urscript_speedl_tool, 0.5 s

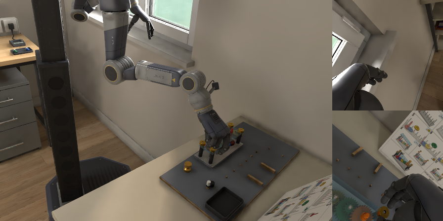R 208 579 724, 0 100 1, 75 1 -67, 22, tips 16 28 124, 24 65 125, 6 64 124, -10 41 60, -21 40 54. L -107 419 1399, -17 98 -1, -98 -17 -7, 96, tips 15 12 123, 21 -106 124, 4 -106 125, -13 -107 122, -28 -104 102. Base. Camera 671, 4 53 85, 100 -8 0

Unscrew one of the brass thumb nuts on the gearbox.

speedl(in_tool([-0.001, -0.005, 0.004, -0.01, -0.01, 0.74]), a=5) # right
rq_move(230) # right
set_thumb([0.000, 0.023, -0.005]) # right
set_index([-0.002, -0.008, -0.002]) # right
set_middle([0.000, -0.007, -0.002]) # right
set_ring([0.000, -0.002, 0.005]) # right
set_little([0.001, 0.000, 0.003]) # right
speedl(in_tool([0.000, 0.000, 0.000, 0.00, 0.00, 0.00]), a=5) # left
rq_move(0) # left
set_thumb([0.000, 0.000, 0.000]) # left
set_index([0.000, 0.000, 0.000]) # left
set_middle([0.000, 0.000, 0.000]) # left
set_ring([0.000, 0.000, 0.000]) # left
set_little([0.000, 0.000, 0.000]) # left
set_base([0.000, 0.000, 0.000])
